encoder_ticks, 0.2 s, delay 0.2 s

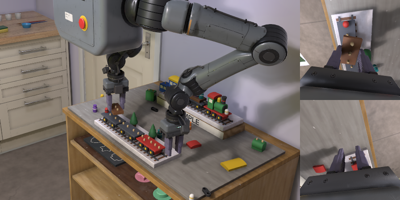R joints 78 47 -146 136 -38 -48 79, 146 -246 93, 0 0 -100, -98 18 0, 31. L joints 64 18 -120 133 -81 -44 101, 143 112 122, 0 0 -100, 96 -29 0, 44. Torso joints 761. Base. Camera -706 -1137 871, 58 70 -43, 78 -62 4
2931,2581,382,3592,1613,1497,2949,31,2775,2255,685,3564,1132,1549,3199,44,761,0,0,2048

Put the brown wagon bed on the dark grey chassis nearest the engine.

2864,2917,442,3513,1732,1598,2548,31,2847,2023,641,3449,1215,1661,3441,36,760,0,0,2048
